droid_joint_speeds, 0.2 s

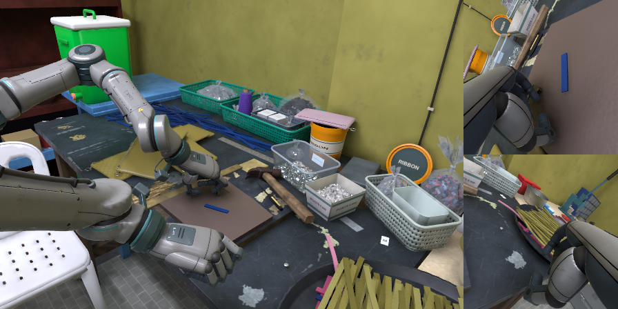R joints 138 35 35 121 29 60 -77, 589 -130 74, 32 6 -94, 93 -21 31, 14, tips 17 24 104, 17 70 105, 6 36 87, -9 31 78, -18 32 70. L joints 112 47 61 110 -98 -84 95, 578 179 30, 0 26 -97, -100 -5 -2, 8, tips 17 -30 104, 17 -70 106, 6 -36 87, -9 -32 78, -18 -32 70. Torso joints 786. Camera 563 -543 511, 10 89 -45, 99 -10 2

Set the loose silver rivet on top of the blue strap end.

[-0.02, -0.01, 0.00, -0.02, 0.00, -0.01, 0.00, 0.85, 0.000, 0.000, 0.000, 0.000, 0.000, 0.000, 0.000, 0.000, 0.000, 0.000, 0.000, 0.000, 0.000, 0.000, 0.000, -0.01, 0.00, 0.00, -0.02, 0.00, 0.01, -0.01, 0.93, 0.000, 0.000, 0.000, 0.002, 0.006, -0.003, 0.000, 0.000, 0.000, 0.000, 0.000, 0.000, 0.000, 0.000, 0.000, 0.000]
